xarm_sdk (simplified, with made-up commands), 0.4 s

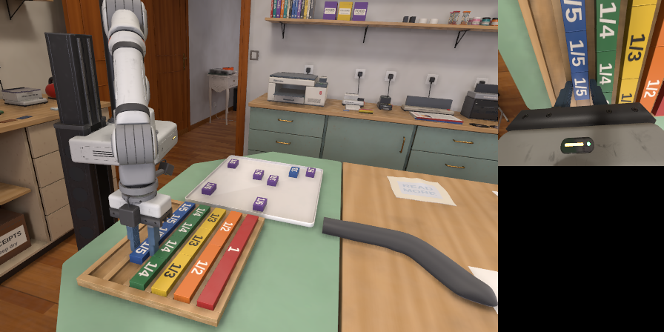R 319 -589 892, 0 1 -100, 98 -22 0, 34. Base. Camera 547 -1098 1295, -4 93 -37, 100 6 6
arm.set_servo_cartesian([318.5, -588.8, 892.2, -179.8, -0.5, 77.3])
arm.set_gripper_position(261)
base.move(0.0, 0.0, 0.0)

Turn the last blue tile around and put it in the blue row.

arm.set_servo_cartesian([325.4, -578.7, 916.1, -179.8, -0.5, 77.3])
